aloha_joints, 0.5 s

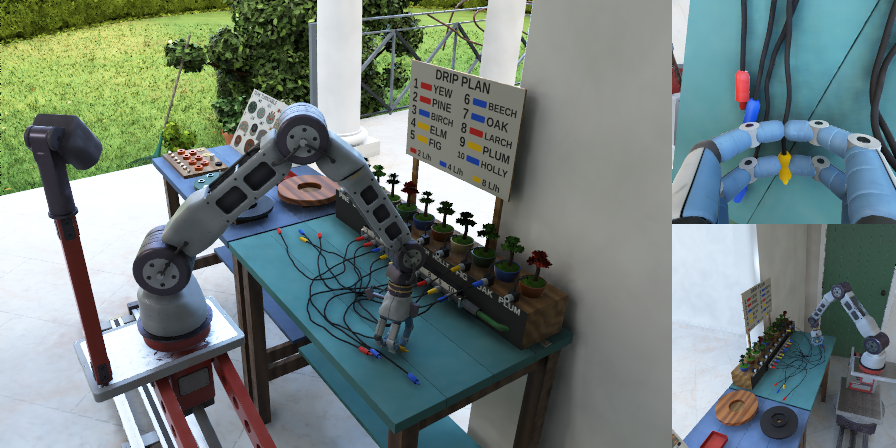R joints 119 42 106 -15 40 -40, -8 -433 12, -9 18 -98, 39 -90 -20, 0, tips 18 -6 131, 18 8 130, -18 11 130, -18 -11 129. Torso joints 408. Base. Camera -831 299 915, 73 -50 -46, -56 -83 0
[2.082, 0.736, 1.843, -0.259, 0.696, -0.707, 0.00, 0.018, -0.006, 0.131, 0.018, 0.008, 0.130, -0.018, 0.011, 0.130, -0.018, -0.011, 0.129, 0.408, 0.000, 0.000, 0.000]

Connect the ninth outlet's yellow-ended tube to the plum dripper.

[2.066, 0.709, 1.819, -0.243, 0.749, -0.711, 0.00, 0.018, 0.009, 0.119, 0.018, -0.016, 0.112, -0.018, -0.011, 0.114, -0.018, 0.011, 0.114, 0.408, 0.000, 0.000, 0.000]
